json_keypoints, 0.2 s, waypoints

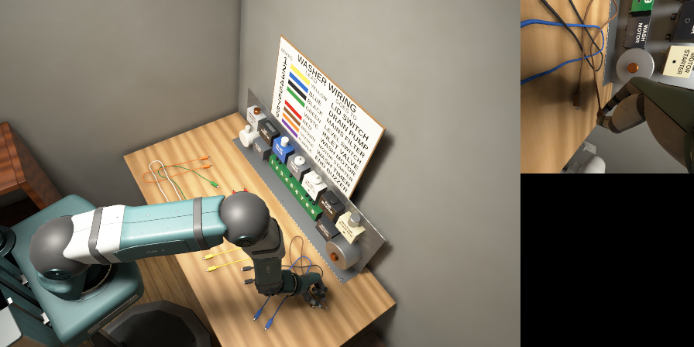R 517 -367 62, 8 -73 -67, 98 17 -7, 0, tips 15 35 124, 16 56 126, 7 45 63. Base. Camera 110 -425 1134, 44 40 -80, 73 -68 7
{"arm": {"points": [507.7, -279.2, 143.2, 507.3, -369.0, 63.0, 527.3, -365.6, 61.6], "thumb": [14.7, 35.1, 124.0], "index": [16.0, 55.6, 125.7], "middle": [6.6, 45.2, 63.4]}, "base": [0.0, 0.0, 0.000]}

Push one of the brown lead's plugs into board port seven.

{"arm": {"points": [480.0, -297.4, 180.4, 473.3, -389.2, 102.8, 492.9, -386.2, 100.1], "thumb": [18.6, 60.5, 113.7], "index": [21.2, 30.6, 114.2], "middle": [6.6, 45.0, 63.9]}, "base": [0.3, 0.0, -0.001]}
